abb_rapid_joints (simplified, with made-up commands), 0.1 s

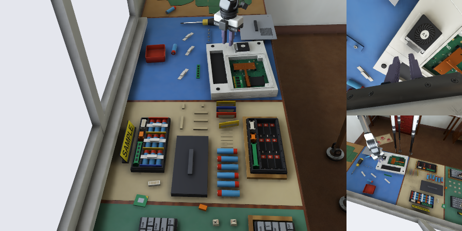R joints 53 108 -117 99 -75 62 -17, 748 -88 831, 0 0 -100, -82 58 0, 21. Torso joints 638. Base. Camera 813 1228 1679, 11 -71 -69, -99 -7 -8
MoveAbsJ [53.2,108.1,-116.5,99.4,-74.6,62.0,-16.7], v10, fine, tool0;
g_MoveTo 20.8;
Set_torso [637.5];
Set_base [0.0,0.0,0.0];

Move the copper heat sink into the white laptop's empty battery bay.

MoveAbsJ [50.3,108.6,-115.3,105.8,-77.2,61.6,-20.7], v400, fine, tool0;
